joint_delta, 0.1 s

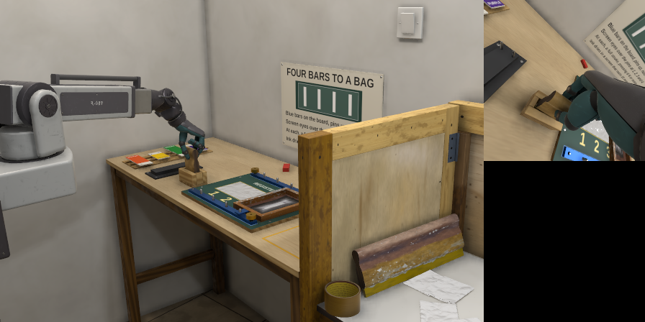R joints -25 80 69 -22 -55 37, 634 221 103, -9 -6 -99, 99 -9 -9, 10, tips 15 31 122, 24 56 121, 6 57 123, -7 29 64, -17 31 56. Torso joints 704. Base. Camera -258 -1422 645, 53 79 -29, 82 -57 -4

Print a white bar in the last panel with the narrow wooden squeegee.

R500493501498506503490t502518494i499495498m500491496r500500499l500500501 B500500500
